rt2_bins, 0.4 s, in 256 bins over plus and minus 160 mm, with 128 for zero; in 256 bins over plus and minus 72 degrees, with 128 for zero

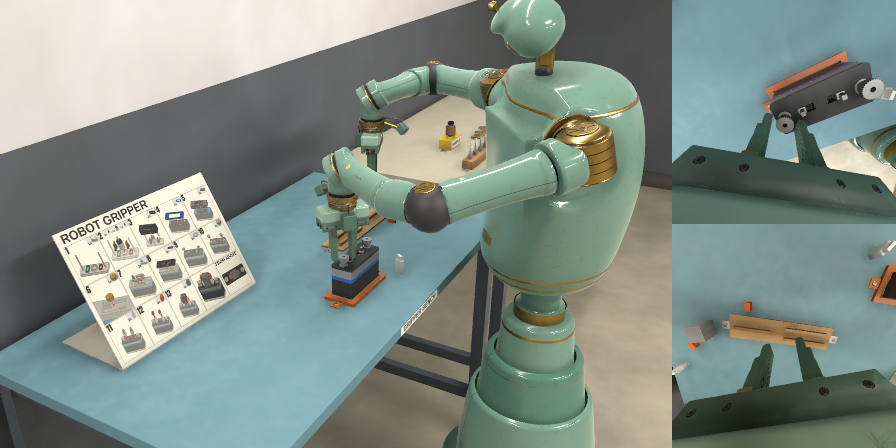R 368 -339 182, 0 -1 -100, 26 96 -1, 32. L 489 11 118, 0 1 -100, -96 -27 -1, 32. Base. Camera 644 1450 845, -9 -91 -41, -99 10 -2

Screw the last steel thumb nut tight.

0 128 128 128 128 128 128 180 128 128 128 128 128 166 168 128 128 128
